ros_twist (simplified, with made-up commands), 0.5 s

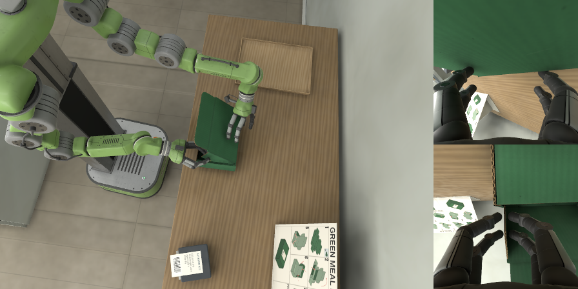R 547 -111 917, 95 9 -30, -9 100 1, 10, tips 18 -13 146, 18 12 146, -18 13 146, -18 -12 146. L 657 34 909, 3 -58 -82, 36 77 -53, 112, tips 18 64 147, 18 -63 147, -18 -64 147, -18 64 147. Base. Camera 655 -463 2089, -6 33 -94, 97 22 1

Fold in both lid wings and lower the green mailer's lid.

right_twist: {linear: {x: -0.039, y: -0.002, z: 0.011}, angular: {x: 0.00, y: 0.00, z: 0.00}}
right_gripper: {position: 0.012}
right_thumb: {thumb_x: 0.000, thumb_y: 0.000, thumb_z: 0.002}
right_index: {index_x: 0.000, index_y: 0.000, index_z: 0.000}
right_middle: {middle_x: 0.000, middle_y: 0.000, middle_z: 0.002}
right_ring: {ring_x: 0.000, ring_y: 0.000, ring_z: 0.000}
left_twist: {linear: {x: 0.000, y: 0.000, z: 0.000}, angular: {x: 0.00, y: 0.00, z: 0.00}}
left_gripper: {position: 0.113}
left_thumb: {thumb_x: 0.000, thumb_y: 0.000, thumb_z: 0.000}
left_index: {index_x: 0.000, index_y: -0.001, index_z: -0.002}
left_middle: {middle_x: 0.000, middle_y: 0.000, middle_z: 0.000}
left_ring: {ring_x: 0.000, ring_y: 0.000, ring_z: 0.000}
cmd_vel: {linear: {x: 0.000, y: 0.000}, angular: {z: 0.000}}
